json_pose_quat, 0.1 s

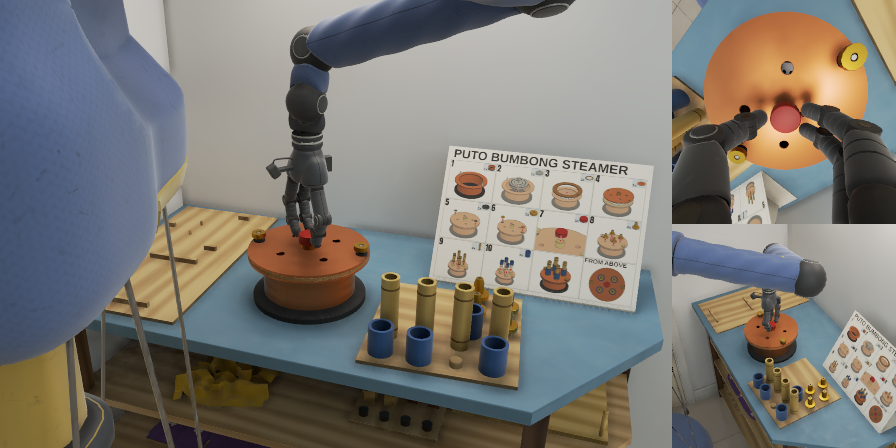R 585 -280 148, 0 0 -100, 85 53 0, 43, tips 0 -34 176, 15 32 177, -15 32 178. Base. Camera -616 -450 696, 91 9 -40, 10 -100 0
{"arm": {"position": [0.585, -0.280, 0.148], "rotation": [0.001, 0.483, 0.876, -0.002], "gripper": 0.043, "thumb": [0.000, -0.034, 0.176], "index": [0.015, 0.032, 0.177], "middle": [-0.015, 0.032, 0.178]}, "base": [0.000, 0.000, 0.000]}

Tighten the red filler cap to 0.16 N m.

{"arm": {"position": [0.586, -0.281, 0.149], "rotation": [0.000, 0.299, 0.954, -0.004], "gripper": 0.045, "index": [0.015, 0.033, 0.177]}}
